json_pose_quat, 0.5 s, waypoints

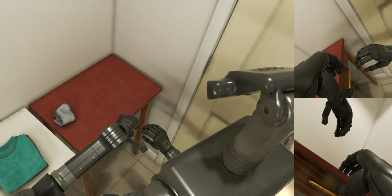R 375 -91 751, 89 30 -34, 32 11 94, 30, tips 15 24 125, 21 69 125, 4 69 125, -12 70 122, -27 72 109. L 357 -1 861, 12 -17 -98, -54 81 -21, 44, tips 15 -17 124, 21 -76 125, 4 -76 125, -13 -77 121, -28 -79 109. Base. Camera -42 326 1699, 48 -44 -76, -54 -83 14
{"right": {"position": [0.375, -0.091, 0.751], "rotation": [0.335, 0.478, 0.665, 0.466], "gripper": 0.030, "thumb": [0.015, 0.024, 0.125], "index": [0.021, 0.069, 0.125], "middle": [0.004, 0.069, 0.125], "ring": [-0.012, 0.070, 0.122], "little": [-0.027, 0.072, 0.109]}, "left": {"position": [0.357, -0.001, 0.861], "rotation": [0.030, -0.288, 0.952, -0.101], "gripper": 0.044, "thumb": [0.015, -0.017, 0.124], "index": [0.021, -0.076, 0.125], "middle": [0.004, -0.076, 0.125], "ring": [-0.013, -0.077, 0.121], "little": [-0.028, -0.079, 0.109]}, "base": [0.000, 0.000, 0.000]}

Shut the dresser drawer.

{"done": true}
